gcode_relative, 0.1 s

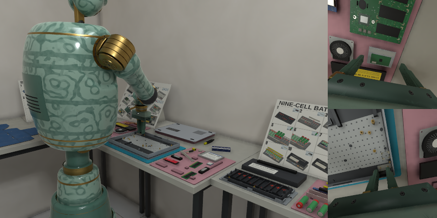R 442 91 32, -1 0 -100, 0 100 0, 21. L 397 357 52, 1 0 -100, 0 100 0, 101. Base. Camera -538 -1046 506, 70 68 -22, 70 -71 1

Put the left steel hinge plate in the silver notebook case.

T1 G91 G1 X-0.6 Y-0.5 Z0.5 A0.0 B0.0 C0.0 S35.8
